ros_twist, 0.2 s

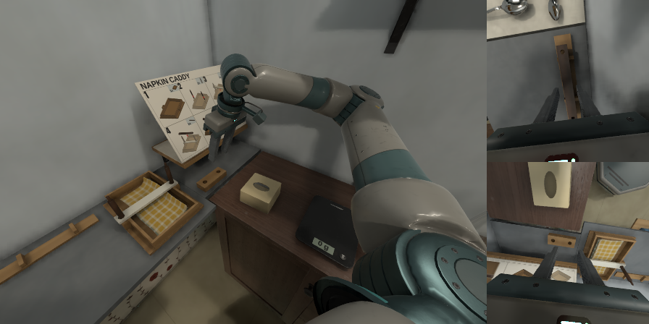R 570 -222 198, 30 13 -95, -39 92 0, 50. L 554 535 58, 0 0 -100, 92 38 0, 44. Base. Camera 128 -45 530, 67 -41 -62, -53 -85 0

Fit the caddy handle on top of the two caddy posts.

right_twist: {linear: {x: 0.000, y: 0.000, z: 0.000}, angular: {x: 0.00, y: 0.00, z: 0.00}}
right_gripper: {position: 0.050}
left_twist: {linear: {x: 0.003, y: 0.004, z: -0.060}, angular: {x: 0.00, y: 0.00, z: 0.00}}
left_gripper: {position: 0.044}
cmd_vel: {linear: {x: 0.000, y: 0.000}, angular: {z: 0.00}}
